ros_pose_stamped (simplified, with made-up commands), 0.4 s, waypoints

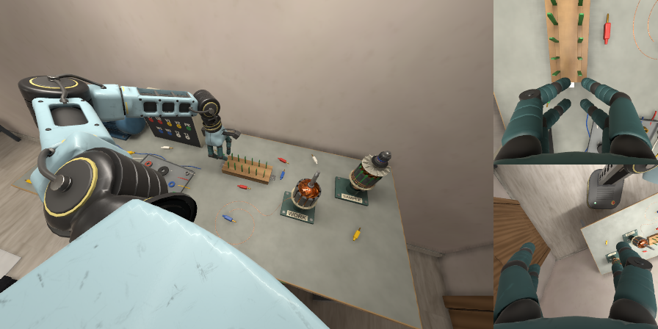R 273 -387 589, 0 0 -100, 0 100 0, 112, tips 19 -66 131, 19 66 131, -19 66 131, -19 -66 131. L 375 421 100, 5 -12 -99, -91 -42 1, 14, tips 19 15 131, 19 -15 131, -19 -15 131, -19 15 131. Base. Head 42 54. Camera 106 50 648, 43 39 -81, 67 -74 0
right_pose: {position: {x: 0.2732, y: -0.3870, z: 0.5895}, orientation: {x: 0.001, y: -1.000, z: -0.001, w: 0.001}}
right_gripper: {position: 0.1117}
right_thumb: {thumb_x: 0.0186, thumb_y: -0.0658, thumb_z: 0.1312}
right_index: {index_x: 0.0186, index_y: 0.0657, index_z: 0.1312}
right_middle: {middle_x: -0.0186, middle_y: 0.0657, middle_z: 0.1312}
right_ring: {ring_x: -0.0186, ring_y: -0.0657, ring_z: 0.1312}
left_pose: {position: {x: 0.3749, y: 0.4207, z: 0.0995}, orientation: {x: 0.841, y: -0.538, z: 0.051, w: 0.036}}
left_gripper: {position: 0.0141}
left_thumb: {thumb_x: 0.0186, thumb_y: 0.0153, thumb_z: 0.1312}
left_index: {index_x: 0.0186, index_y: -0.0150, index_z: 0.1311}
left_middle: {middle_x: -0.0186, middle_y: -0.0150, middle_z: 0.1313}
left_ring: {ring_x: -0.0186, ring_y: 0.0148, ring_z: 0.1313}
base: {forward: 0.0000, left: 0.0000, turn_left: 0.000}
head: {pan: 0.735, tilt: 0.943}

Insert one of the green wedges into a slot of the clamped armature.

right_pose: {position: {x: 0.2727, y: -0.3870, z: 0.5896}, orientation: {x: 0.001, y: -1.000, z: -0.001, w: 0.001}}
left_pose: {position: {x: 0.3696, y: 0.4148, z: 0.0750}, orientation: {x: 0.842, y: -0.537, z: 0.051, w: 0.033}}
left_gripper: {position: 0.0143}
left_thumb: {thumb_x: 0.0186, thumb_y: 0.0154, thumb_z: 0.1308}
left_index: {index_x: 0.0186, index_y: -0.0149, index_z: 0.1307}
left_middle: {middle_x: -0.0186, middle_y: -0.0149, middle_z: 0.1307}
base: {forward: 0.0000, left: -0.0001, turn_left: 0.000}
head: {pan: 0.733, tilt: 0.942}
